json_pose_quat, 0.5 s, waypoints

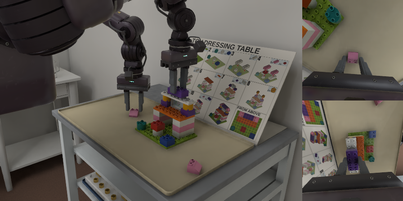R 545 -24 148, 0 0 -100, -100 3 0, 31. L 505 155 36, 0 0 -100, -62 79 0, 38. Base. Camera -60 -610 422, 60 72 -35, 77 -64 0
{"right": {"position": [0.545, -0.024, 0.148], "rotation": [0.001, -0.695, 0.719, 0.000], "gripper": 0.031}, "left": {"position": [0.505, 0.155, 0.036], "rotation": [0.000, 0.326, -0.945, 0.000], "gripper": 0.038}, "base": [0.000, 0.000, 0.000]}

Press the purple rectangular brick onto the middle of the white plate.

{"right": {"position": [0.544, -0.024, 0.139], "rotation": [0.001, -0.694, 0.720, 0.000], "gripper": 0.000}, "left": {"position": [0.504, 0.156, 0.025], "rotation": [-0.001, 0.326, -0.945, 0.001], "gripper": 0.042}}
